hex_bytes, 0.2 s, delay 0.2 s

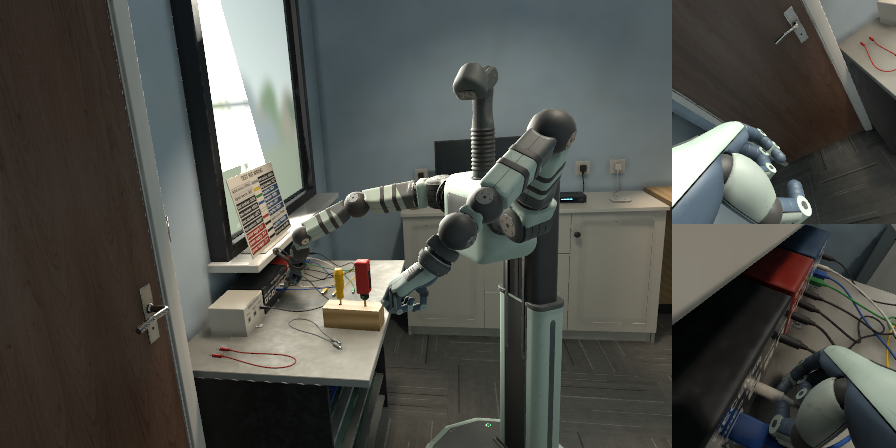R -254 696 1786, -56 83 -6, 31 28 91, 0, tips 8 30 90, 15 46 93, 6 37 53, -8 36 47. L 103 433 913, -2 99 17, 99 0 13, 13, tips 14 -21 91, 14 -58 92, 6 -37 62, -8 -34 56. Base. Camera 739, -2 25 97, 100 8 0

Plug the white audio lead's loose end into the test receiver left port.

800800800800800800FCD8037F0808803810802800800800800800800800800800800800800D35800800800800800800800800800800800800800800800
